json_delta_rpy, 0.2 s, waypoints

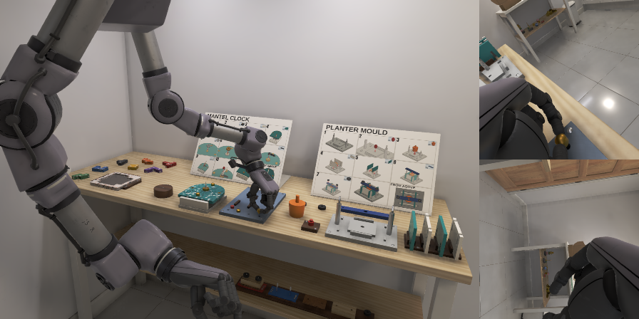R 117 -318 51, 6 -75 -66, 96 -14 25, 11, tips 15 28 124, 22 65 125, 5 43 74, -11 40 66, -27 38 59. L 400 151 26, -15 -4 -99, -48 88 4, 3, tips 16 -33 108, 22 -57 109, 5 -44 65, -12 -42 58, -28 -40 53. Base. Camera -43 -777 511, 35 89 -28, 93 -36 2

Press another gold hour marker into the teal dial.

{"right": {"position": {"x": -0.2, "y": -0.2, "z": -0.1}, "rotation": {"roll": 0.3, "pitch": 0.7, "yaw": 0.0}, "thumb": {"thumb_x": -0.2, "thumb_y": -0.2, "thumb_z": -0.1}, "index": {"index_x": 0.1, "index_y": -0.1, "index_z": 0.7}, "middle": {"middle_x": 0.0, "middle_y": 0.0, "middle_z": 0.1}, "ring": {"ring_x": 0.0, "ring_y": 0.1, "ring_z": 0.0}, "little": {"little_x": -0.3, "little_y": -0.2, "little_z": -0.4}}, "left": {"position": {"x": -0.3, "y": -0.1, "z": 56.0}, "rotation": {"roll": 0.0, "pitch": 0.3, "yaw": -0.5}, "grip": 0.00, "thumb": {"thumb_x": 1.0, "thumb_y": -3.9, "thumb_z": -1.0}, "index": {"index_x": 0.0, "index_y": 2.8, "index_z": -1.3}, "middle": {"middle_x": 0.0, "middle_y": -0.1, "middle_z": 0.1}, "ring": {"ring_x": 0.0, "ring_y": 0.3, "ring_z": 1.4}, "little": {"little_x": 0.0, "little_y": 0.1, "little_z": 1.3}}, "base": {"forward": -0.1, "left": -0.1, "turn_left": -0.1}}
